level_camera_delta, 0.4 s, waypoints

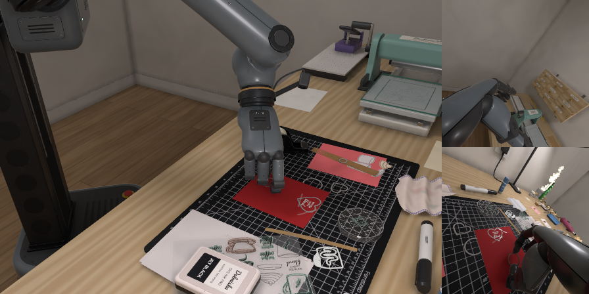R 73 426 565, 1 100 -2, -1 -2 -100, 13, tips 18 26 108, 26 65 109, 6 45 65, -13 42 58. L 52 46 1163, 66 34 -67, -69 -9 -72, 96, tips 17 13 122, 29 -106 124, 6 -107 125, -18 -107 121. Camera 445, -1 52 85, 100 2 0

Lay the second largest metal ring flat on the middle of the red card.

R514504490500465500496t500501498i500497498m500500500r500499500 L500500500
